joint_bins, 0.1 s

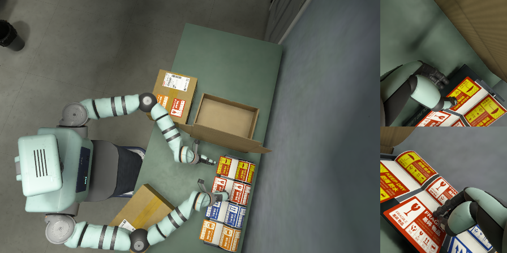R joints 80 29 -61 56 56 -60 77, 738 -92 83, 22 14 -97, 97 -9 21, 0, tips 10 35 99, 22 40 105, 2 40 104. L joints 84 36 -78 78 61 -61 -101, 689 54 83, 96 -24 -15, 15 -4 99, 29, tips 13 -19 104, 18 -60 106, 4 -60 105. Torso joints 232. Base. Camera 576 -6 1270, -1 20 -98, 100 3 -1

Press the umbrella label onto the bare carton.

128 128 128 128 128 128 128 0 128 128 128 127 127 128 128 128 128 125 128 128 129 117 133 130 93 128 128 128 128 128 128 128 128 128 128 128 128 128
